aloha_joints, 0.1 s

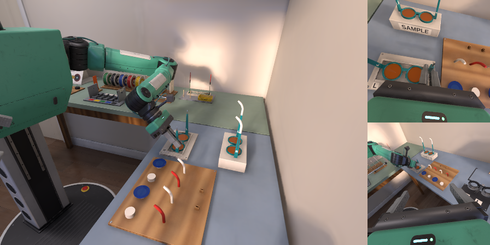R joints 29 49 3 141 -90 82 6, 432 -204 266, 44 73 -53, 84 -55 -5, 110. L joints 72 47 -88 125 -149 86 89, 581 194 53, 68 11 -73, 15 -99 0, 5. Torso joints 548. Base. Camera 839 -321 456, -37 80 -48, 90 43 2
[1.263, 0.824, -1.529, 2.183, -2.604, 1.510, 1.551, 0.05, 0.510, 0.857, 0.051, 2.459, -1.566, 1.438, 0.101, 1.00, 0.548, 0.000, 0.000, 0.000]

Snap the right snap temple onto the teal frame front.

[1.251, 0.824, -1.536, 2.169, -2.600, 1.492, 1.549, 0.00, 0.520, 0.857, 0.044, 2.454, -1.566, 1.440, 0.104, 1.00, 0.546, 0.000, 0.000, 0.000]
